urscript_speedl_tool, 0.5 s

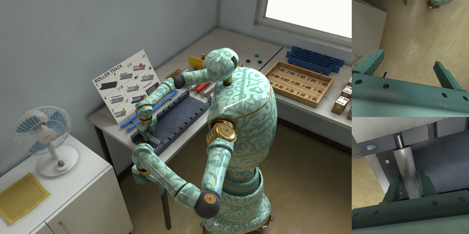R -207 1155 1077, 2 100 -1, 63 0 77, 40. L -165 1030 674, -1 100 1, 87 1 -49, 110. Base. Camera 1998, -3 69 73, 100 5 0

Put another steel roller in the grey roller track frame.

speedl(in_tool([0.006, 0.018, -0.169, 0.00, 0.00, -0.05]), a=5) # right
rq_move(162) # right
speedl(in_tool([0.000, 0.000, 0.000, 0.00, 0.00, 0.00]), a=5) # left
rq_move(0) # left
set_base([0.000, 0.000, 0.000])
